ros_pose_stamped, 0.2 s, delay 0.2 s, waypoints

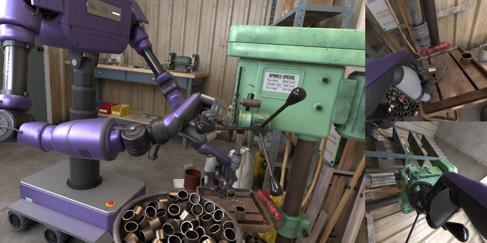R 864 -229 391, 96 23 -15, -5 68 73, 0, tips 37 77 140, 30 83 218, 11 76 130, -17 70 116, -39 68 105. L 825 -6 5, 16 -28 -95, -88 -48 0, 5, tips 29 -58 196, 31 -101 198, 11 -76 113, -17 -71 101, -38 -71 92. Camera 973 -1077 612, -32 91 -25, 93 35 9
right_pose: {position: {x: 0.8641, y: -0.2290, z: 0.3912}, orientation: {x: 0.224, y: 0.724, z: 0.333, w: 0.561}}
right_gripper: {position: 0.0000}
right_thumb: {thumb_x: 0.0369, thumb_y: 0.0770, thumb_z: 0.1404}
right_index: {index_x: 0.0303, index_y: 0.0826, index_z: 0.2176}
right_middle: {middle_x: 0.0106, middle_y: 0.0760, middle_z: 0.1300}
right_ring: {ring_x: -0.0172, ring_y: 0.0705, ring_z: 0.1157}
right_little: {little_x: -0.0387, little_y: 0.0679, little_z: 0.1048}
left_pose: {position: {x: 0.8254, y: -0.0057, z: 0.0052}, orientation: {x: 0.849, y: -0.502, z: 0.143, w: 0.083}}
left_gripper: {position: 0.0045}
left_thumb: {thumb_x: 0.0292, thumb_y: -0.0578, thumb_z: 0.1959}
left_index: {index_x: 0.0310, index_y: -0.1014, index_z: 0.1981}
left_middle: {middle_x: 0.0113, middle_y: -0.0756, middle_z: 0.1134}
left_ring: {ring_x: -0.0169, ring_y: -0.0712, ring_z: 0.1014}
left_little: {little_x: -0.0376, little_y: -0.0710, little_z: 0.0918}

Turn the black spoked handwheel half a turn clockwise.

right_pose: {position: {x: 0.8602, y: -0.1981, z: 0.3766}, orientation: {x: 0.229, y: 0.724, z: 0.332, w: 0.560}}
right_thumb: {thumb_x: 0.0373, thumb_y: 0.0773, thumb_z: 0.1408}
right_index: {index_x: 0.0305, index_y: 0.0840, index_z: 0.2178}
right_middle: {middle_x: 0.0107, middle_y: 0.0763, middle_z: 0.1305}
right_ring: {ring_x: -0.0171, ring_y: 0.0708, ring_z: 0.1159}
right_little: {little_x: -0.0386, little_y: 0.0679, little_z: 0.1047}
left_pose: {position: {x: 0.8260, y: -0.0057, z: 0.0040}, orientation: {x: 0.849, y: -0.502, z: 0.143, w: 0.083}}
left_gripper: {position: 0.0000}
left_thumb: {thumb_x: 0.0296, thumb_y: -0.0655, thumb_z: 0.1935}
left_index: {index_x: 0.0321, index_y: -0.0946, index_z: 0.1953}
left_middle: {middle_x: 0.0113, middle_y: -0.0773, middle_z: 0.1108}
left_ring: {ring_x: -0.0177, ring_y: -0.0739, ring_z: 0.0984}
left_little: {little_x: -0.0376, little_y: -0.0724, little_z: 0.0895}
